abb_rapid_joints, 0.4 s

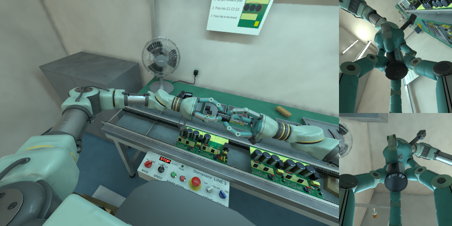R joints 73 48 -86 96 -16 47 4, 512 -15 329, 3 100 -4, -88 5 47, 29, tips 0 -23 146, 21 12 146, -18 10 146. L joints 79 42 -94 98 -9 36 52, 513 26 327, 4 -100 -3, 26 4 -97, 29, tips 0 22 146, 19 -11 146, -20 -11 146. Torso joints 356. Base. Head 22 42. Camera 104 74 671, 68 26 -68, 38 -93 3
T_ROB_R: MoveAbsJ [72.5,48.0,-86.0,95.7,-16.4,47.0,4.1], vmax, fine, tool0;
T_ROB_R: g_MoveTo 28.5;
T_ROB_R: Set_thumb [0.0,-22.5,146.0];
T_ROB_R: Set_index [20.7,12.3,146.3];
T_ROB_R: Set_middle [-17.5,10.0,146.0];
T_ROB_L: MoveAbsJ [79.2,42.4,-94.2,98.2,-9.2,36.1,52.1], vmax, fine, tool0;
T_ROB_L: g_MoveTo 28.9;
T_ROB_L: Set_thumb [0.0,22.4,145.8];
T_ROB_L: Set_index [19.0,-10.9,146.0];
T_ROB_L: Set_middle [-20.2,-11.0,145.9];
Set_torso [356.4];
Set_base [0.0,0.0,0.0];
Set_head [22.1,42.1];

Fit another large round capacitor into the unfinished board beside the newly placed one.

T_ROB_R: MoveAbsJ [72.4,47.9,-86.0,95.7,-16.4,47.0,4.0], vmax, fine, tool0;
T_ROB_R: g_MoveTo 13.2;
T_ROB_R: Set_thumb [0.0,-2.4,136.0];
T_ROB_R: Set_index [-5.4,-2.6,130.2];
T_ROB_R: Set_middle [7.4,-3.0,130.0];
T_ROB_L: g_MoveTo 34.7;
T_ROB_L: Set_thumb [0.0,26.4,146.3];
T_ROB_L: Set_index [22.6,-12.7,146.3];
T_ROB_L: Set_middle [-23.5,-12.8,146.3];
Set_head [22.0,42.1];
